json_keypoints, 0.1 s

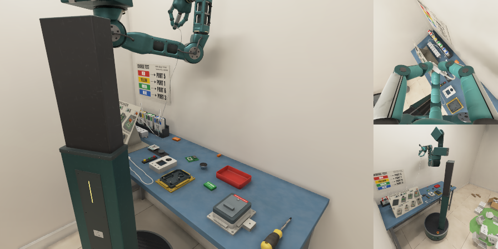R 399 -155 1527, 46 52 -72, -5 -80 -60, 13, tips 0 -15 151, 12 7 153, -13 7 152. Base. Camera -721 -565 1404, 90 28 -33, 30 -95 0
{"arm": {"points": [343.8, -217.4, 1613.2, 399.7, -142.0, 1536.7, 398.2, -168.2, 1516.8], "thumb": [0.0, -15.2, 151.4], "index": [12.3, 7.1, 152.5], "middle": [-12.9, 7.4, 152.2]}, "base": [0.0, 0.0, 0.000]}

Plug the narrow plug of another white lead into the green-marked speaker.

{"arm": {"points": [339.0, -217.7, 1614.2, 395.0, -147.3, 1534.2, 394.1, -163.6, 1521.8], "thumb": [0.0, -14.7, 151.3], "index": [9.0, 5.5, 150.9], "middle": [-9.5, 4.8, 150.9]}, "base": [8.7, 0.0, 0.007]}
